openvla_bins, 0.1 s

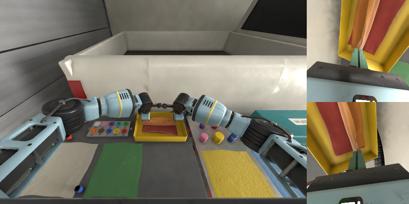R 145 109 699, 0 53 85, -1 -85 53, 2. L -46 105 699, 0 52 85, 0 85 -52, 2. Base. Head 0 40. Camera 635, 0 -77 -64

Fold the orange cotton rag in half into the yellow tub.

128 135 127 126 128 128 1 128 136 128 128 128 128 0 128 128 128 128 128
